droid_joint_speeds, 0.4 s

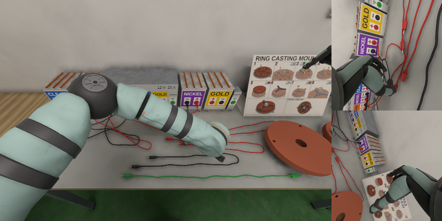R joints 112 110 -74 112 122 -86 28, 471 -411 343, 11 -27 -96, 93 36 0, 61, tips 13 -11 103, 13 89 104, 5 37 63. L joints 112 11 -98 92 93 -105 118, 470 -82 58, 11 44 -89, -96 29 3, 15, tips 14 -20 90, 14 -59 92, 5 -37 62. Torso joints 188. Base. Head 0 34. Camera 183 -3 508, 70 0 -72, 0 -100 0

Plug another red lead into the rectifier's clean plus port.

[0.00, 0.00, 0.00, 0.00, 0.00, 0.00, 0.01, 0.25, 0.000, 0.000, 0.000, 0.000, 0.000, 0.000, 0.000, 0.000, 0.000, 0.06, -0.21, -0.10, -0.25, 0.30, -0.18, 0.36, 0.82, 0.000, 0.000, 0.000, 0.000, 0.000, 0.000, 0.000, 0.000, 0.000, 0.000, 0.000, 0.000, 0.000, 0.00, 0.00]
